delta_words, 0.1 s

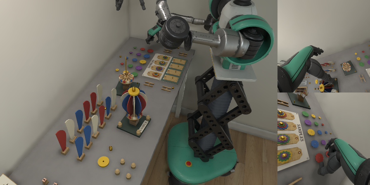R 113 893 1523, 1 100 -1, -92 0 -38, 33, tips 15 14 109, 15 79 110, 6 44 74, -10 40 66, -21 39 59. L -33 433 1073, 0 100 0, 99 0 -11, 96, tips 15 12 123, 21 -106 124, 4 -106 125, -13 -107 122, -28 -104 102. Base. Camera 975, 0 68 74, 100 0 0

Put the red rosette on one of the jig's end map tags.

R left 16 down 35 away 7 tipaway 1 tipleft 1 open 1t500500500i500500499m500500500r500500500l500500500 L right 0 B500500500
